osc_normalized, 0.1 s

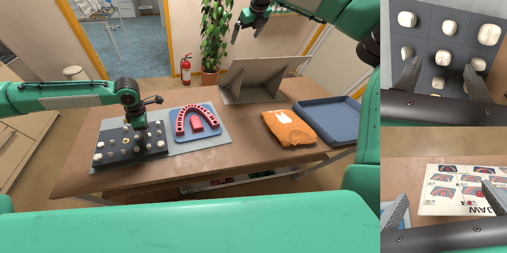R 821 -307 341, 42 -4 -91, 23 -96 15, 110. L 481 171 96, 1 -1 -100, -98 -19 -1, 62. Base. Camera 131 -5 551, 62 -4 -78, -6 -100 0

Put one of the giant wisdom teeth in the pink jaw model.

[0.000, 0.000, 0.000, 0.000, 0.000, 0.000, -1.00, 0.001, 0.000, -0.068, 0.000, 0.000, 0.000, 0.27, 0.000, 0.000, 0.000]
